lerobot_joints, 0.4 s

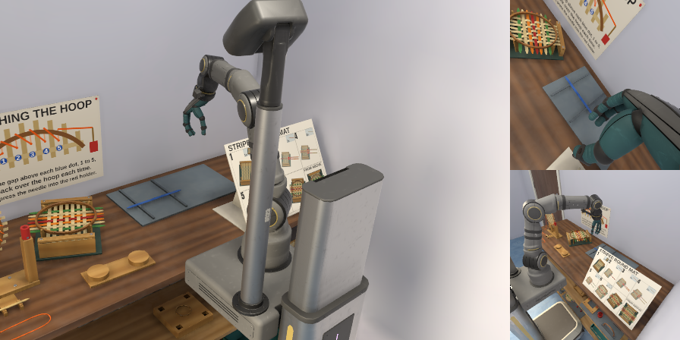R joints -34 9 -51 90 17 71 -30, 454 -54 318, -34 -3 -94, 92 18 -34, 40, tips 13 12 105, 18 64 105, 4 65 105. Torso joints 547. Base. Camera -763 869 990, 64 -62 -46, -67 -74 8
{"j1.pos": -33.7, "j2.pos": 8.6, "j3.pos": -51.4, "j4.pos": 89.5, "j5.pos": 17.0, "j6.pos": 71.2, "j7.pos": -29.8, "grip.pos": 49, "thumb_x.pos": 12.9, "thumb_y.pos": 12.4, "thumb_z.pos": 104.6, "index_x.pos": 17.9, "index_y.pos": 64.4, "index_z.pos": 105.5, "middle_x.pos": 3.6, "middle_y.pos": 65.3, "middle_z.pos": 105.3, "t1.pos": 546.9, "forward.pos": 0.0, "left.pos": 0.0, "turn_left.pos": 0.0}

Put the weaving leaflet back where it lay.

{"j1.pos": -14.3, "j2.pos": 23.1, "j3.pos": -54.9, "j4.pos": 76.8, "j5.pos": 27.9, "j6.pos": 81.2, "j7.pos": -44.1, "grip.pos": 50, "thumb_x.pos": 12.8, "thumb_y.pos": 13.2, "thumb_z.pos": 104.3, "index_x.pos": 18.0, "index_y.pos": 65.6, "index_z.pos": 105.5, "middle_x.pos": 3.6, "middle_y.pos": 66.2, "middle_z.pos": 105.4, "t1.pos": 547.0, "forward.pos": 0.1, "left.pos": 0.2, "turn_left.pos": 0.0}
